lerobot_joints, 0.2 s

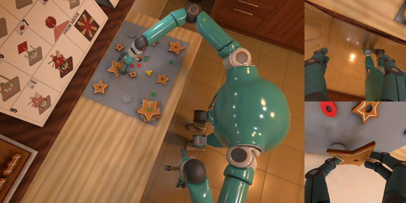R joints 115 72 -96 88 86 -40 -57, 703 -240 84, 57 21 -79, -27 96 6, 61, tips 0 -44 145, 12 40 137, -12 28 134. L joints 79 93 -12 130 -57 114 -22, 325 296 229, 0 1 -100, 0 -100 -1, 126, tips 0 75 145, 12 -74 147, -12 -74 147. Torso joints 396. Base. Camera 468 273 1058, 1 -31 -95, -100 -10 2
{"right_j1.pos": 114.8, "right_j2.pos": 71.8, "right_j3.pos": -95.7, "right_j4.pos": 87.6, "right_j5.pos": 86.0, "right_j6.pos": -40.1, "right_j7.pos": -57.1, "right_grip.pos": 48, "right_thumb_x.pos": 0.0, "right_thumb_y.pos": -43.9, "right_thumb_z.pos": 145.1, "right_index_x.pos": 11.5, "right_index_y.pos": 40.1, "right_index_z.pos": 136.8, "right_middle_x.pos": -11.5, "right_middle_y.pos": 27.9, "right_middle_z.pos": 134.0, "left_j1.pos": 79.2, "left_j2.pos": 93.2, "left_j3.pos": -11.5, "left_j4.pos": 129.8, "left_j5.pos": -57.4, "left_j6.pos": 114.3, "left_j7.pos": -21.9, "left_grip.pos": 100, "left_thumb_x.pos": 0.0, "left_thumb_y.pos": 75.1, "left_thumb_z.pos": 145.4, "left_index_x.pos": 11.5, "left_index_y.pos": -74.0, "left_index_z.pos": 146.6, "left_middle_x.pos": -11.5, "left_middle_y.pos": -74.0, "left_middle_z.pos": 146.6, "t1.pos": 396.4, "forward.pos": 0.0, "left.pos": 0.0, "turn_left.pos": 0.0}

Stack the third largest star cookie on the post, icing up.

{"right_j1.pos": 118.4, "right_j2.pos": 73.9, "right_j3.pos": -95.0, "right_j4.pos": 95.5, "right_j5.pos": 86.0, "right_j6.pos": -42.7, "right_j7.pos": -56.1, "right_grip.pos": 36, "right_thumb_x.pos": 0.0, "right_thumb_y.pos": -32.5, "right_thumb_z.pos": 143.8, "right_index_x.pos": 11.5, "right_index_y.pos": 28.1, "right_index_z.pos": 134.8, "right_middle_x.pos": -11.5, "right_middle_y.pos": 27.9, "right_middle_z.pos": 134.1, "left_j1.pos": 79.3, "left_j2.pos": 93.2, "left_j3.pos": -11.6, "left_j4.pos": 129.9, "left_j5.pos": -57.4, "left_j6.pos": 114.3, "left_j7.pos": -21.9, "left_grip.pos": 100, "left_thumb_x.pos": 0.0, "left_thumb_y.pos": 75.1, "left_thumb_z.pos": 145.4, "left_index_x.pos": 11.5, "left_index_y.pos": -74.0, "left_index_z.pos": 146.6, "left_middle_x.pos": -11.5, "left_middle_y.pos": -74.0, "left_middle_z.pos": 146.6, "t1.pos": 396.5, "forward.pos": 0.0, "left.pos": 0.0, "turn_left.pos": 0.0}
